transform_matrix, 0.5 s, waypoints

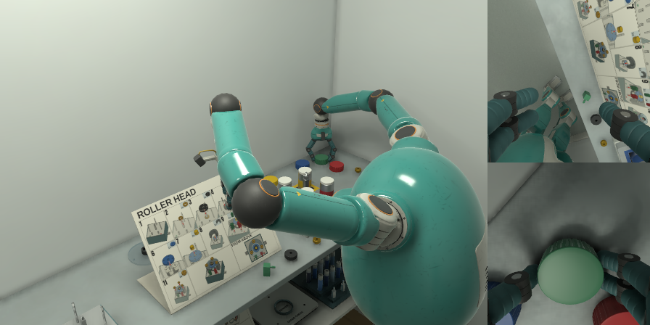R 459 -623 21, -2 1 -100, -87 -50 2, 49, tips 0 -33 145, 12 33 146, -12 33 146. L 376 266 341, 0 1 -100, 72 -69 0, 56, tips 0 37 145, 12 -36 146, -12 -36 146. Base. Camera -179 1151 979, 44 -77 -46, -88 -48 -4
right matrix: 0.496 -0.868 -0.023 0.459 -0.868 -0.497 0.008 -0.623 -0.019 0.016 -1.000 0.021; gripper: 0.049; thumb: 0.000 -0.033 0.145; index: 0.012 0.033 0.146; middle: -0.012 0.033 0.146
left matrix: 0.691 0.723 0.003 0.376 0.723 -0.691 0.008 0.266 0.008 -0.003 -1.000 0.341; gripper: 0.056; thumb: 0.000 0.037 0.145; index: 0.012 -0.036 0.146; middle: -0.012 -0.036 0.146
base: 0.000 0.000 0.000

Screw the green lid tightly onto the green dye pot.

right matrix: 0.549 -0.836 -0.015 0.459 -0.836 -0.549 0.007 -0.614 -0.014 0.009 -1.000 0.059; gripper: 0.034; thumb: 0.000 -0.013 0.140; index: 0.012 0.016 0.142; middle: -0.012 0.016 0.143
left gripper: 0.057; thumb: 0.000 0.038 0.145
